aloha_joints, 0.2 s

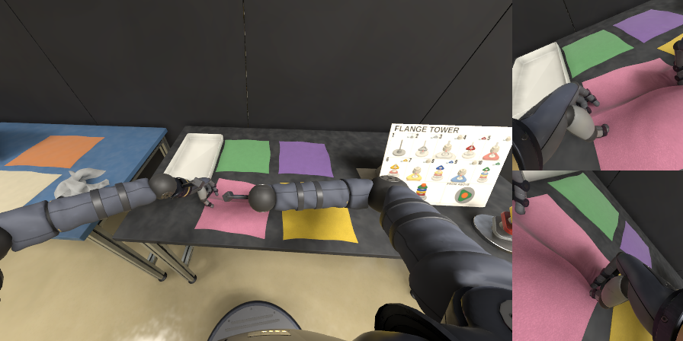R joints 63 29 -89 113 28 -97 96, 480 -89 14, -3 -8 -100, 97 -25 -1, 0, tips 13 31 123, 19 41 122, 6 45 63, -10 43 56, -22 42 51. L joints 72 47 -96 101 59 -36 57, 537 100 16, -15 -34 -93, -95 30 5, 27, tips 15 -17 124, 15 -75 126, 6 -44 74, -10 -40 66, -22 -39 59. Torso joints 685. Base. Head -8 46. Camera 127 -11 578, 69 -10 -72, -14 -99 0
[1.251, 0.812, -1.677, 1.769, 1.028, -0.623, 0.999, 0.28, 0.015, -0.017, 0.124, 0.015, -0.075, 0.126, 0.006, -0.044, 0.074, -0.010, -0.040, 0.066, -0.022, -0.039, 0.059, 1.096, 0.511, -1.559, 1.979, 0.481, -1.697, 1.667, 0.00, 0.013, 0.031, 0.123, 0.019, 0.041, 0.122, 0.006, 0.045, 0.063, -0.010, 0.043, 0.056, -0.022, 0.042, 0.051, 0.685, 0.000, 0.000, 0.000, -0.141, 0.802]

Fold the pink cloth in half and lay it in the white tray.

[1.243, 0.808, -1.679, 1.760, 1.022, -0.617, 0.999, 0.31, 0.015, -0.017, 0.124, 0.015, -0.080, 0.126, 0.006, -0.044, 0.074, -0.010, -0.040, 0.065, -0.021, -0.039, 0.060, 1.094, 0.513, -1.564, 1.970, 0.475, -1.689, 1.665, 0.00, 0.020, 0.069, 0.105, 0.025, 0.012, 0.100, 0.006, 0.045, 0.063, -0.010, 0.043, 0.056, -0.022, 0.042, 0.051, 0.685, 0.000, 0.000, 0.000, -0.140, 0.802]
